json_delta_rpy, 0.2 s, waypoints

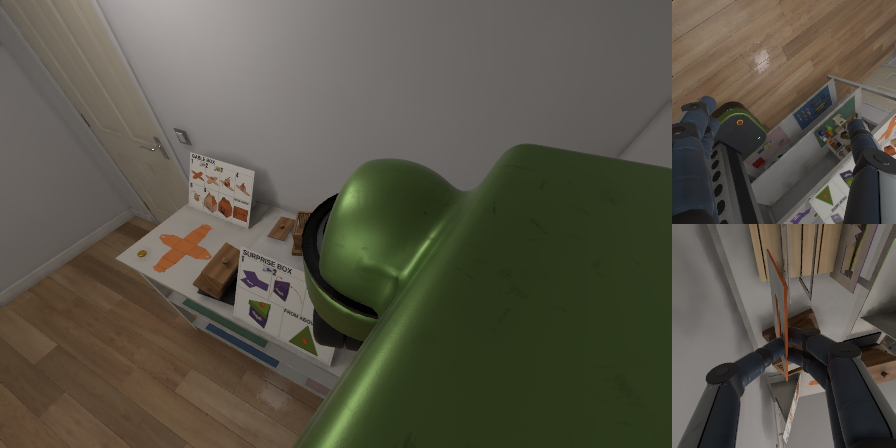R 296 -813 1099, 34 14 -93, -1 99 15, 0, tips 0 -5 144, 12 7 146, -12 7 146. L 370 591 1026, 38 -33 -86, 70 -51 50, 126, tips 0 75 145, 12 -74 147, -12 -74 147. Base. Head -67 46. Camera 64 -74 1816, 28 -64 -72, -92 -40 0

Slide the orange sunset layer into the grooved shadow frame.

{"right": {"position": {"x": 46.9, "y": 7.3, "z": 9.1}, "rotation": {"roll": -0.2, "pitch": -0.6, "yaw": -11.0}, "thumb": {"thumb_x": 0.0, "thumb_y": 29.4, "thumb_z": -20.7}, "index": {"index_x": 0.0, "index_y": -24.7, "index_z": -14.3}, "middle": {"middle_x": 0.0, "middle_y": -24.6, "middle_z": -14.3}}, "left": {"position": {"x": 0.4, "y": -0.3, "z": 0.1}, "rotation": {"roll": -0.1, "pitch": 0.0, "yaw": 0.0}, "thumb": {"thumb_x": 0.0, "thumb_y": 0.1, "thumb_z": 0.0}}, "base": {"forward": 0.1, "left": 0.0, "turn_left": 0.0}}
